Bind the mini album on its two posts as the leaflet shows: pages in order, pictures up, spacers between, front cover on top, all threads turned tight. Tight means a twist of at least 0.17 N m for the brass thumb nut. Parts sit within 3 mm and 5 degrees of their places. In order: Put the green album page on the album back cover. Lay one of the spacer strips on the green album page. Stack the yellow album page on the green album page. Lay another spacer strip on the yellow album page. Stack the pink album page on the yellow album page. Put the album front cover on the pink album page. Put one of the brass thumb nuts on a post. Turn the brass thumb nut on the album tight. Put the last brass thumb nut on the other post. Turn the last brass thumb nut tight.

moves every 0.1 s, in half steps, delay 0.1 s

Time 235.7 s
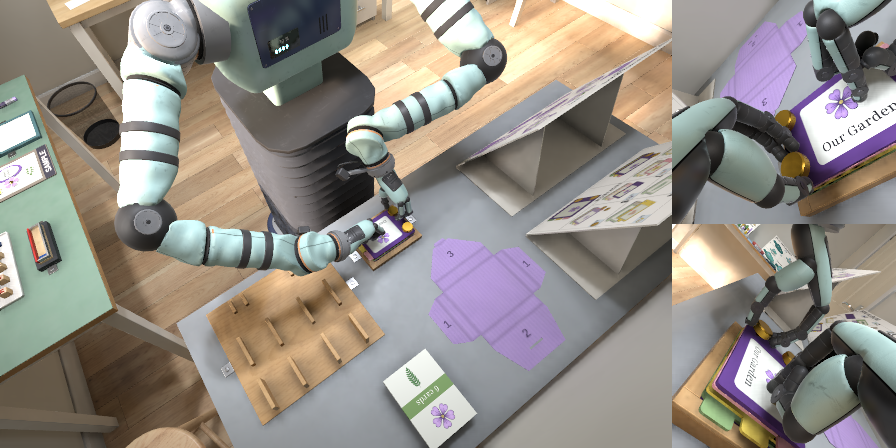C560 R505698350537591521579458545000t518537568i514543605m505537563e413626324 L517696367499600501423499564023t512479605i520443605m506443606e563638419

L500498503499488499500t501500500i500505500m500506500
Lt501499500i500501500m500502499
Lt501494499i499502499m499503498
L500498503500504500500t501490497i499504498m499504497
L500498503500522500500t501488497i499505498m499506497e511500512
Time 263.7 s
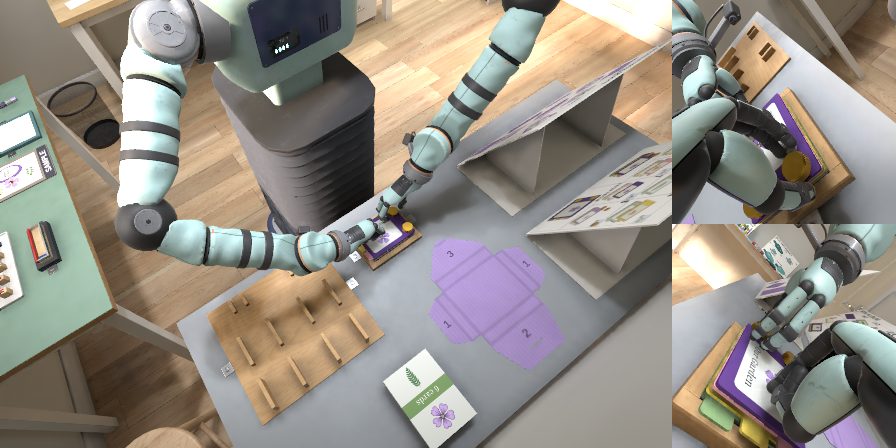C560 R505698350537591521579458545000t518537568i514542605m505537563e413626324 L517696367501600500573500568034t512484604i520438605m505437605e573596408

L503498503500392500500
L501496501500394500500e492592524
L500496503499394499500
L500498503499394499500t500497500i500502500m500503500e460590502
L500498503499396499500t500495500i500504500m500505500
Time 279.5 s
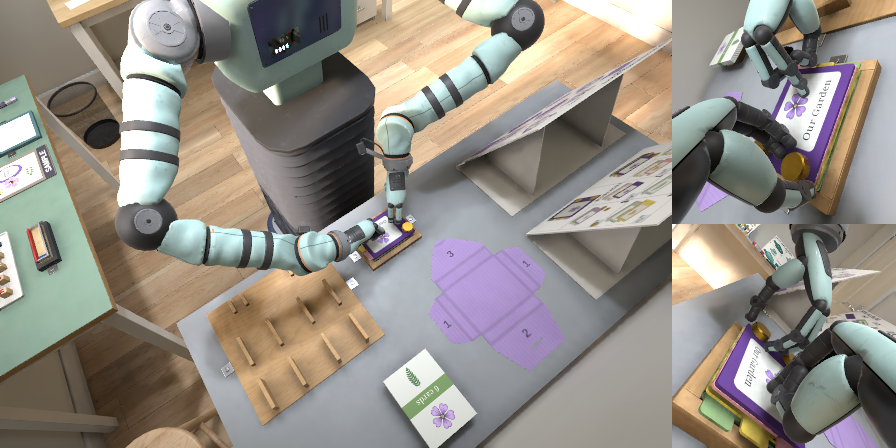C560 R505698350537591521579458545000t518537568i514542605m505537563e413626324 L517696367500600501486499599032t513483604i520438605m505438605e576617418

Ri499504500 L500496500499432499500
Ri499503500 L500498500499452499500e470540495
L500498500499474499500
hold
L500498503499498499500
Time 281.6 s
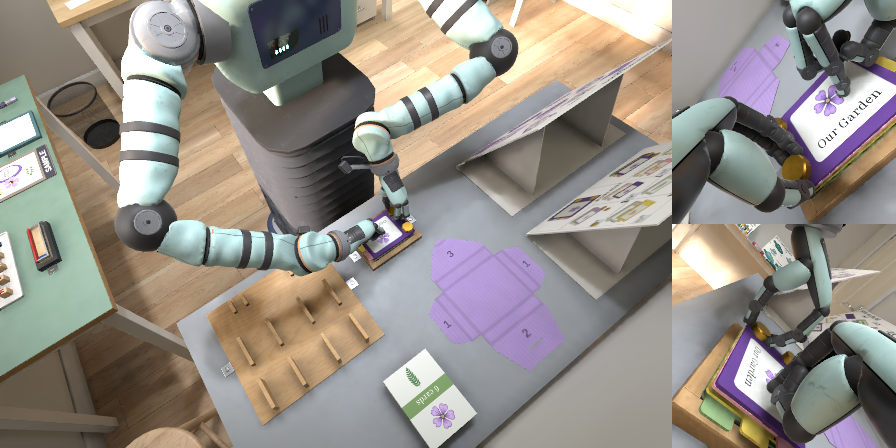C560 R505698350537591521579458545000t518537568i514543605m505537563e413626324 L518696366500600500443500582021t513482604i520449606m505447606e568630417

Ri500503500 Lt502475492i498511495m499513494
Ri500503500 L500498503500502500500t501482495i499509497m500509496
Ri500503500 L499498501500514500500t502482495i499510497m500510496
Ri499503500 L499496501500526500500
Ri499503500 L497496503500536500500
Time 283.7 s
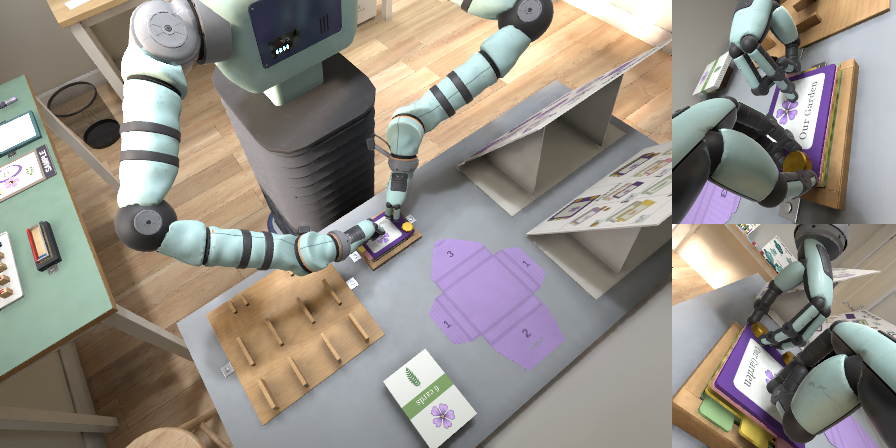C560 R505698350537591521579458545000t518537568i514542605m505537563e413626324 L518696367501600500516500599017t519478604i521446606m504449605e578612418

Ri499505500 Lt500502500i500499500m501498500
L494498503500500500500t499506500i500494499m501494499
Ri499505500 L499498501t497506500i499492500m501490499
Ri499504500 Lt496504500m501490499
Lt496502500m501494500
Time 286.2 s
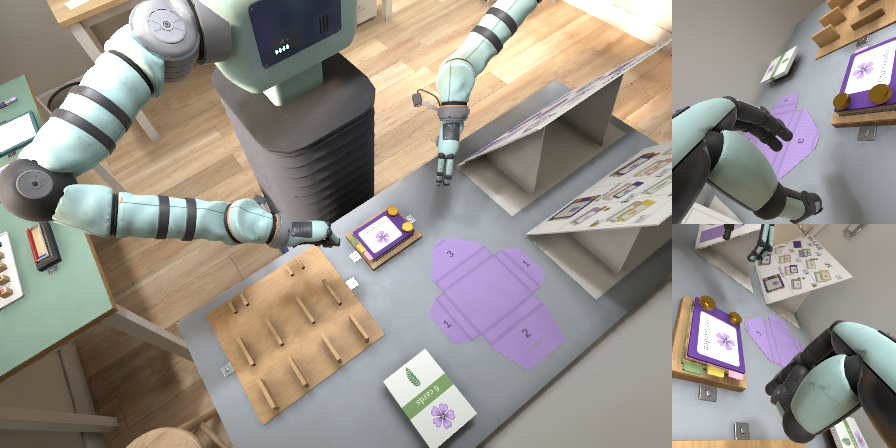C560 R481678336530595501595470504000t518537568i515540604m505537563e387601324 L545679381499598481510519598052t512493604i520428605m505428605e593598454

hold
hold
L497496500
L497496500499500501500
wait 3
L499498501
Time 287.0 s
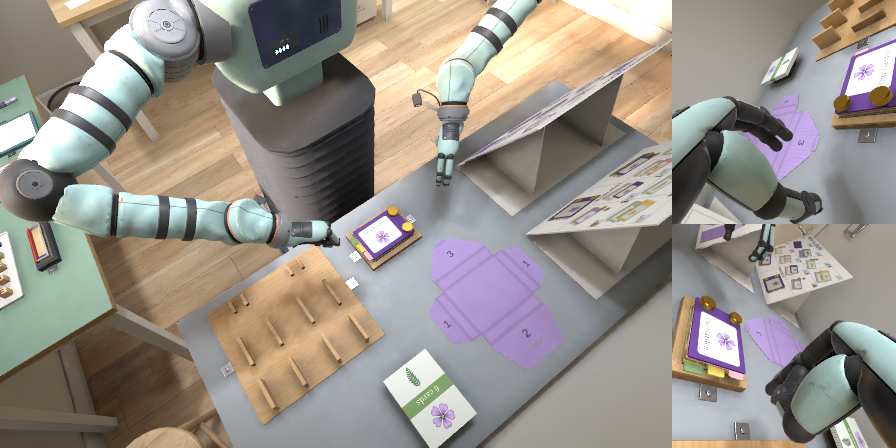C560 R481678336530595501595470504000t518537568i515540604m505537563e387601324 L545678381498598480510520598052t512493604i520428605m505428605e593598454

hold
hold
hold
hold
hold
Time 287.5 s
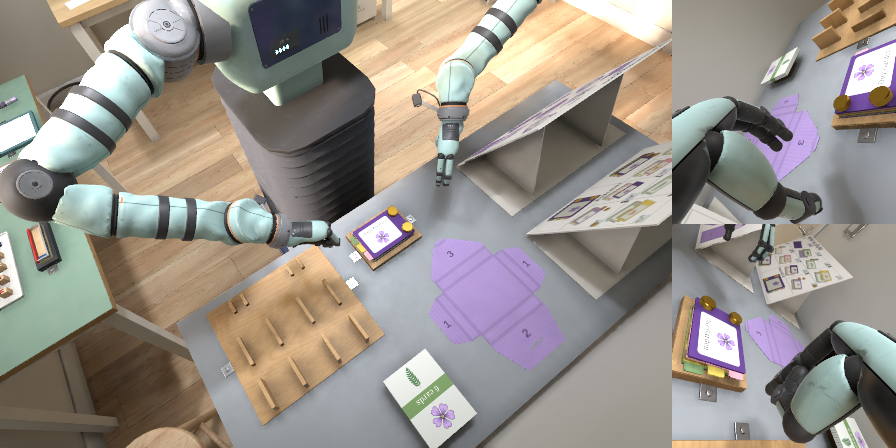C560 R481678336530595501595470504000t518537568i515540604m505537563e387601324 L545679381498598480510520598052t512493604i520428605m505428605e593598454

done
